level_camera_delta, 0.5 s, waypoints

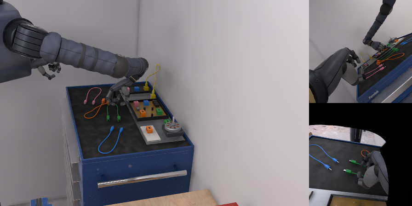R -124 789 1516, 3 89 -45, -100 0 -8, 11, tips 17 28 106, 18 65 108, 6 44 74, -10 40 66, -22 39 59. L -432 718 1680, 74 67 -3, -67 74 4, 8, tips 17 -30 106, 18 -64 108, 6 -43 74, -10 -40 66, -21 -39 60. Base. Camera 841, 3 45 89, 100 -6 0

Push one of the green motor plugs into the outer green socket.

R505541480500503500500t500499500i499500499m500500500r500500501l500500500 L500500500500500500501t500500500i500500500m500500500r500500500l500500500 B500500500
